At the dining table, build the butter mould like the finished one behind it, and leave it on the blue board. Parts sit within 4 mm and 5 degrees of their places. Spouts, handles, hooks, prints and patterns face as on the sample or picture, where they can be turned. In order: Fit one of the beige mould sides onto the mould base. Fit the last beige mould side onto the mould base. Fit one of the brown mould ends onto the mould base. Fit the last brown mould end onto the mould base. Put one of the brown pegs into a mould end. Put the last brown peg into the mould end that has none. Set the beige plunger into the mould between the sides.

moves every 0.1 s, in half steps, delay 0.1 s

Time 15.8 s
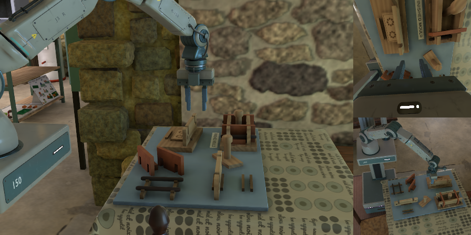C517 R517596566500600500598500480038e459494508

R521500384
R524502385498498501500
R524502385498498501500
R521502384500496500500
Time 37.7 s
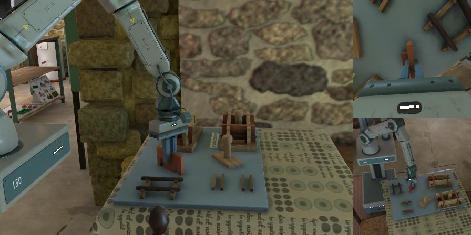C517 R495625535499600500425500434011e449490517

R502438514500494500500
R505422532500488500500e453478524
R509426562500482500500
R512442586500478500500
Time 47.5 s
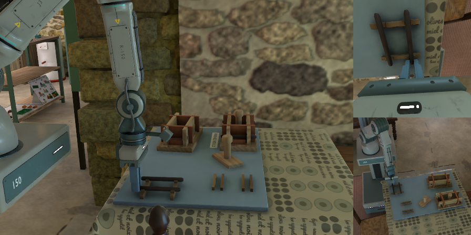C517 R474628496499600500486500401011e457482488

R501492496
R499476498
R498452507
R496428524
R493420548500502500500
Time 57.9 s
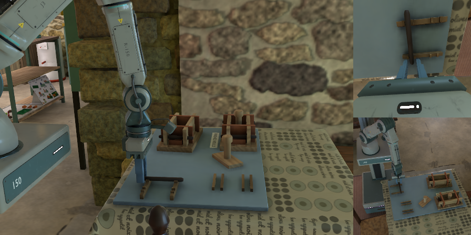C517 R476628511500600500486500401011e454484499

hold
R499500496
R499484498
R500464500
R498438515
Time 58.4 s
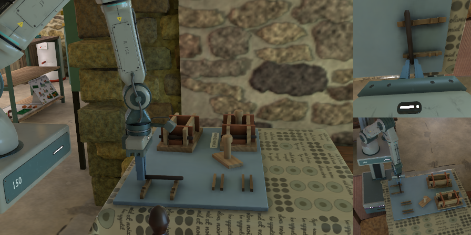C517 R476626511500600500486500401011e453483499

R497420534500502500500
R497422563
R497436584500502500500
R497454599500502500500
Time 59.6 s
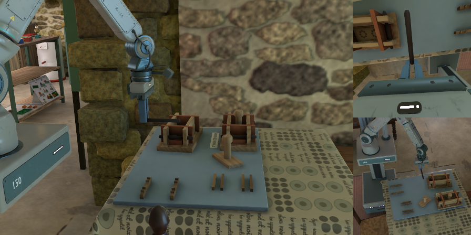C517 R475602566500600500481500402011e427477521

R496500611500502500500
R497500613502504499500
R497502613
R498502609502502499500e497588576
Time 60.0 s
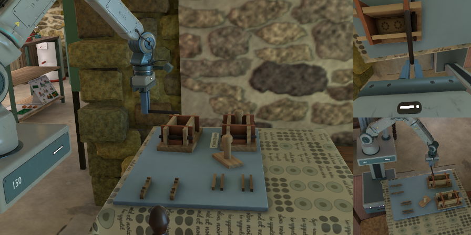C517 R474602589500600499479499402011e426487533

R498502602502502499500
R496508582502502499500
R496514553
R500512523
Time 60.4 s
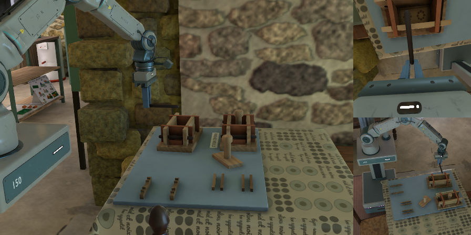C517 R474603609500600500477500403011e425499543

hold
hold
hold
R488506518
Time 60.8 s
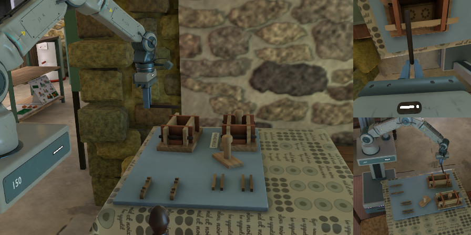C517 R474604611500600500477500403011e426502545

R477512542
R467526559
R467540559
R475558538
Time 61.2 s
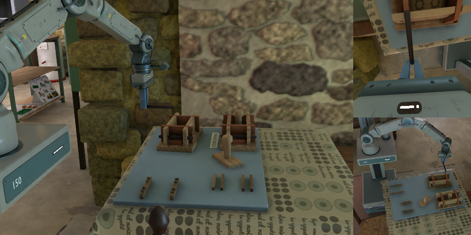C517 R469608620500600500477500403011e425508549

R488566516
R496560501
R501544496
R505526495500498500500
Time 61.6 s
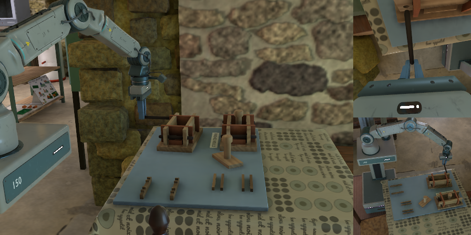C517 R467620624500600500477500403011e425518553

R510514493
R516506491
R518502491
R520500490
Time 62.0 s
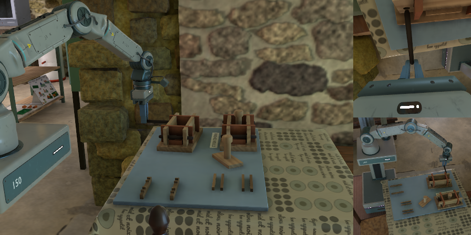C517 R470623624500600500478500402011e426521554

R522500490
R528500488
R535498486
R541500484
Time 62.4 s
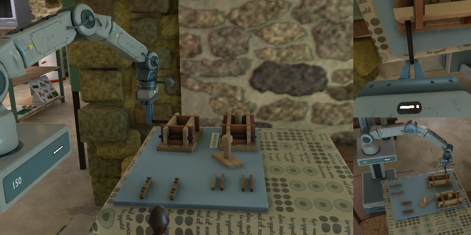C517 R475622623500600500478500402011e429523553

R543500484
R539502485
R535500486
R529500485
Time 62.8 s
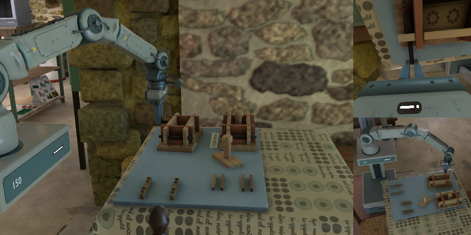C517 R483622620500600500478500402011e435526551

R527500486
R523498487
R523500487
hold
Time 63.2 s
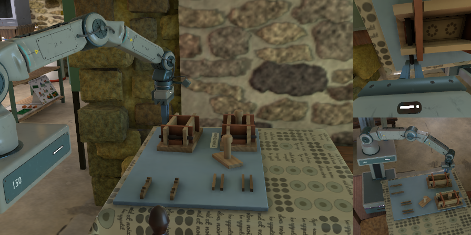C517 R489622619500600500478500402011e438530550

R502500491
hold
R498500492
R498500492500500500511
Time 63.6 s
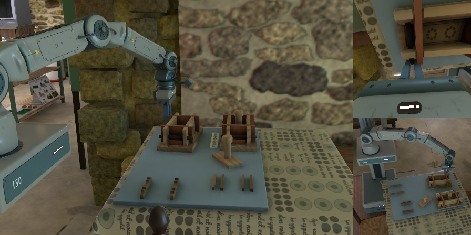C517 R491622619500600500478500402011e440531550

hold
R496500493
hold
R494502493
R484500496
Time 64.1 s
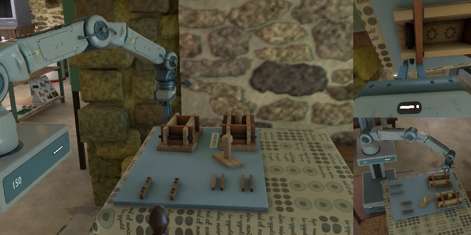C517 R491622619500600500478499402022e440531550

R475500501
R475500507
R482502511
R494502510
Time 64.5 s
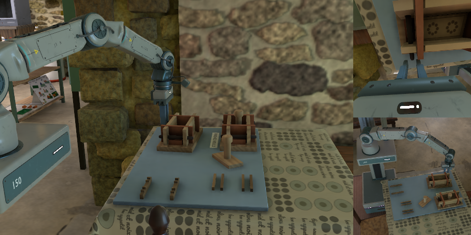C517 R487622620500600500478500402022e438530551

R504500505
R511500495
R515500485
R513500482
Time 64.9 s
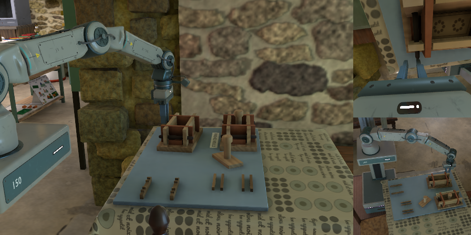C517 R489623623500600499478499402022e439536551

R508498483500500500500
hold
hold
hold
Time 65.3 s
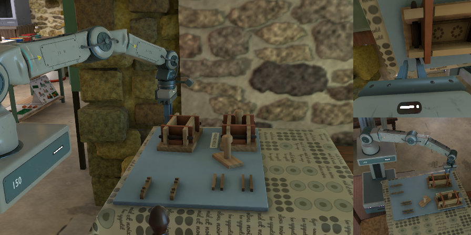C517 R492623622499600499478499402022e441539550

hold
hold
hold
R492498488
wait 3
R490496488500500500529
R488488489
R490472486
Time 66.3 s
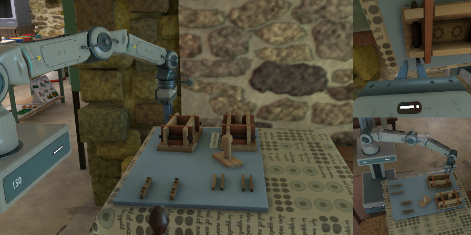C517 R491622623499600499478499402029e441540550

R494452485502498499500
R498426480
R506406471502496499500
R520402453502494499500
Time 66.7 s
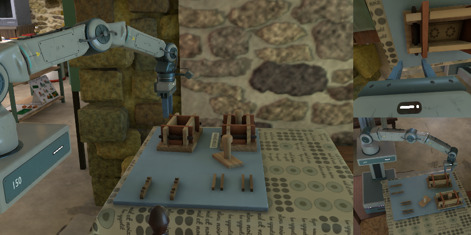C517 R491614622499600499479499402051e440532550

R533416434500492500500
R545448418500490500500
R553476408500490500500
R559494400500490500500
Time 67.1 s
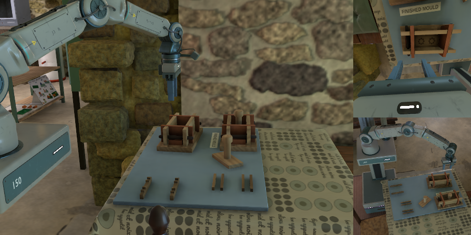C517 R498597611500600500484500401051e441514543

R561500400500490500500
R559502400500490500500
R559502400500490500500
R561500400500490500500
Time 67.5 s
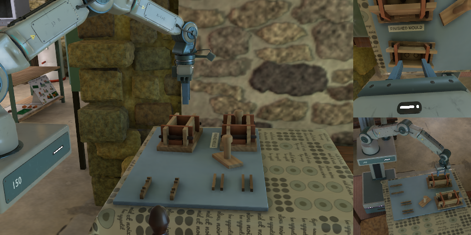C517 R510596592500600500492500400051e447505533

R561502400498490501500e533516478
R559500400500490500500
R557502401500490500500
R559500400500490500500
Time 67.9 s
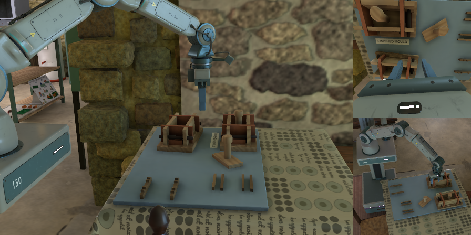C517 R522596572500600500499500400051e453501525

R559504402500490500500
R554524412499490498500
R544546427499490498500
R527556455
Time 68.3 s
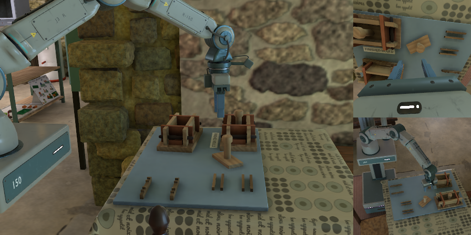C517 R534597553500600500506500400051e460502515

R510550478500496500500
R500532494
R497512497500500500500
hold
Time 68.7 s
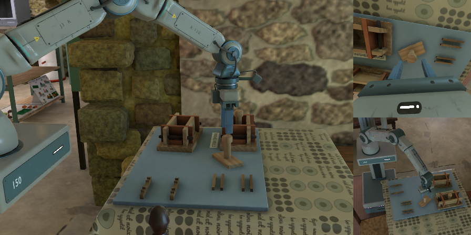C517 R538607547500600500510500400051e464507513

R498500499
R499504498
R499516498
R501530498501500502500
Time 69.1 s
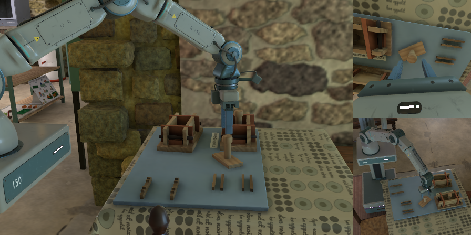C517 R538607547500600500509500400051e464507513

R499538498
R499540498
R499532496
R499524496
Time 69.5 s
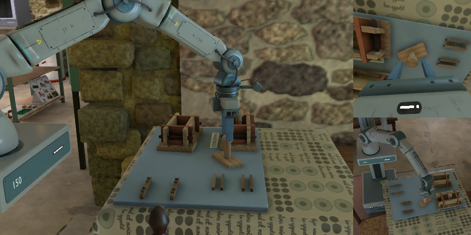C517 R538613547499600500509500400051e466511514

R499514496
hold
hold
hold
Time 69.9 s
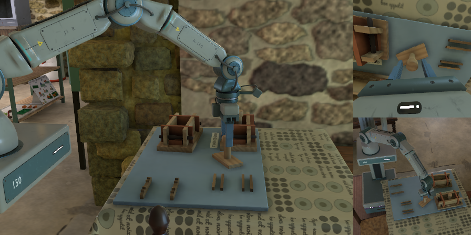C517 R538617547499600500509500400051e467513514

R499500496500500500460
R499500498500500500460
R499500498500500500463
hold
R499492496
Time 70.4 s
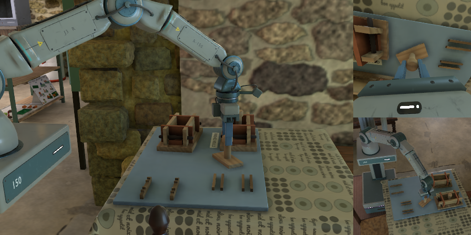C517 R538617547499600500509500400030e467513514

R499474496
R496446499502502499500
R493416504502508499500
R481404520500516500500
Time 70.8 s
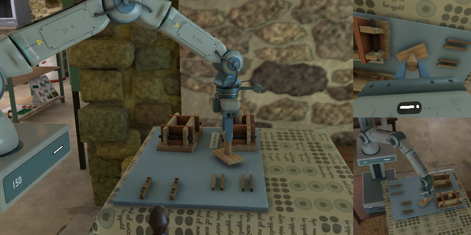C517 R538612547499600500509500400030e466510513

R466410541500522500500
R450436564500526500500
R439464580500528500500
R431488588498530501500
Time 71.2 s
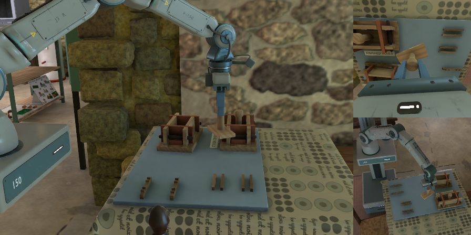C517 R532594555500600501495501400030e458500516

R428500591500532500500
R430502591500532500500
R430500591502532499500
R430502591500532500500
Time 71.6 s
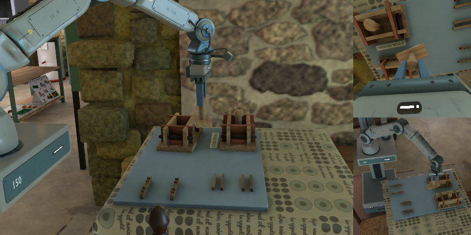C517 R519592574500600500473500404030e449499526

R432500590500532500500
R442508575500526500500
R462518548502518499500
R479522521502510499500
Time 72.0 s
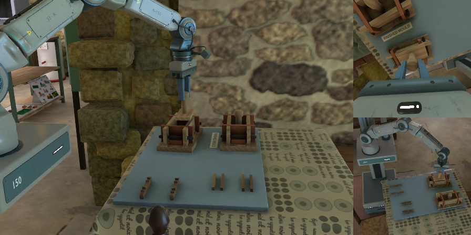C517 R505593593500600499453499412030e441502535

hold
R498502499500502500500
R499500496
hold
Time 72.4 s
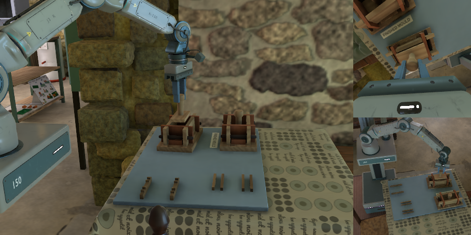C517 R503595596500600500449500414030e440503537

R499506496
R499512496501500502500
R499520498
R499526496
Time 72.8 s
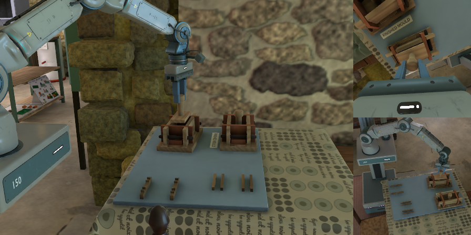C517 R503596596500600500449500414030e441504538

R499530496
R499538496
R499542496
R497542497
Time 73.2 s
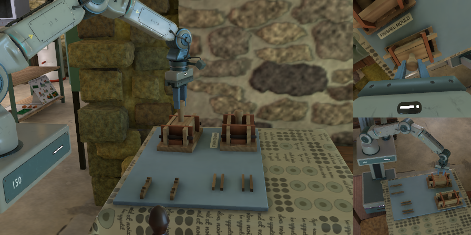C517 R503602596499600500449499414030e442507539

R499534496
R499526496
R499518496
hold
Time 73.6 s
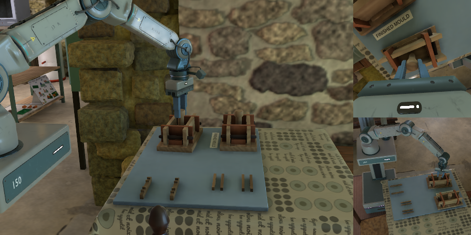C517 R503610596499600500449499414030e443511540

hold
R499500496500500500540
hold
hold
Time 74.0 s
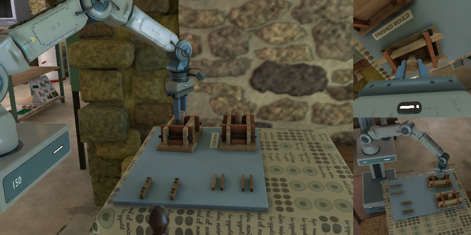C517 R503610596499600500449499414037e443511540

hold
R499496496
R499478496e497522511
R497454497e494510510
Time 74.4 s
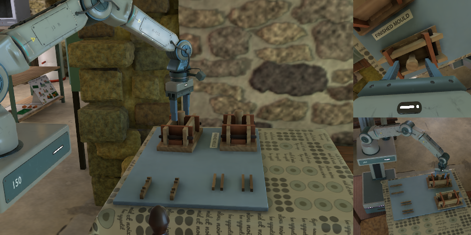C517 R503610596499600500449499414070e443511540

R495424495e490494503
R493408490e489482497
R487418483e486480496
R484444480e487486498
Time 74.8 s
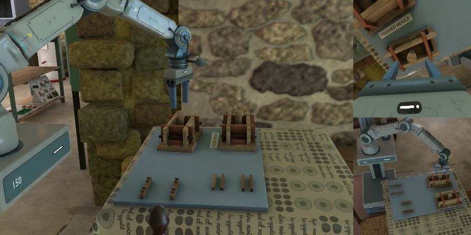C517 R502597596499600500449500414070e440504538

R487476485e496506507
R496492493e504522513
Re507532517
hold
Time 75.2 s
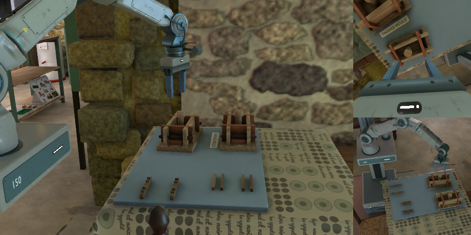C517 R500589594499600500449499414070e437498536

hold
hold
hold
hold
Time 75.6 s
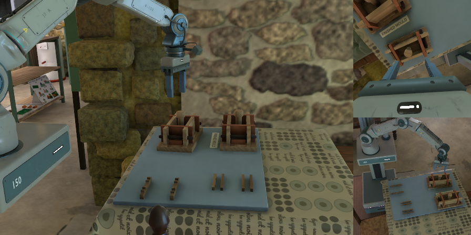C517 R500589594499600500449499414070e437498536

hold
hold
hold
hold
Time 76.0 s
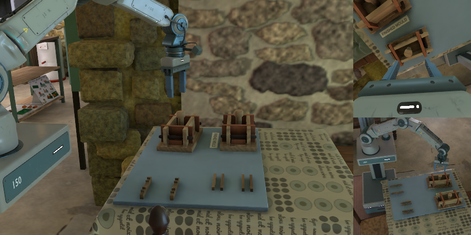C517 R500589594499600500449499414070e437498536

done
